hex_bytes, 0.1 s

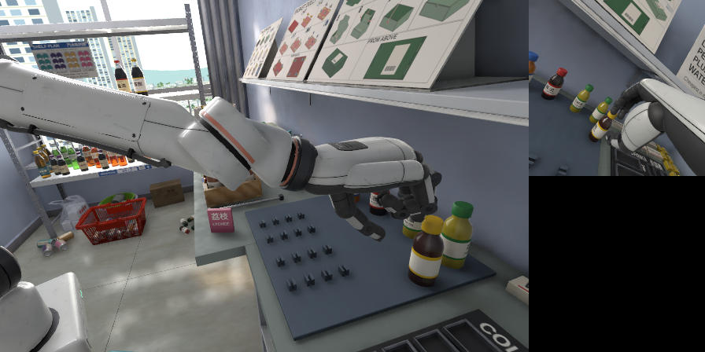R 184 233 342, 48 87 10, 86 -49 16, 40, tips 21 35 176, 34 97 178, 9 97 178, -14 57 93, -30 56 84. Base. Camera 1219, -3 39 92, 100 8 0

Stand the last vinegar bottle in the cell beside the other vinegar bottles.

7F780080A800800800B41800800800800800800800800800800800800800800800800800800
